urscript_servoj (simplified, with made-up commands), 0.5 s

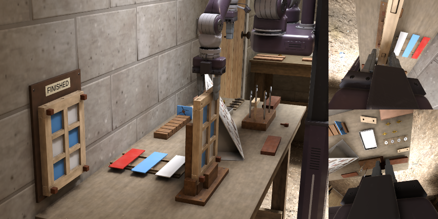R joints 17 14 19 126 -1 22 -16, 329 -270 371, -1 0 -100, 0 -100 0, 15. L joints 78 44 21 74 0 41 12, 158 649 308, 0 -1 -100, 100 -1 0, 40. Torso joints 942. Base. Camera -288 2177 710, 35 -90 -27, -93 -37 1
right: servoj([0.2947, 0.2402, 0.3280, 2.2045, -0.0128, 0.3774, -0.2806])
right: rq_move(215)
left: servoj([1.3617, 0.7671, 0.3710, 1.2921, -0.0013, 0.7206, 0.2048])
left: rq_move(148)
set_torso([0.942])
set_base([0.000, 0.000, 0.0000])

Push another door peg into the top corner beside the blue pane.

right: servoj([0.2952, 0.2404, 0.3280, 2.2044, -0.0126, 0.3773, -0.2818])
right: rq_move(254)
left: servoj([1.3611, 0.6667, 0.3300, 1.3225, -0.0012, 0.8314, 0.2053])
set_base([0.000, 0.000, -0.0001])
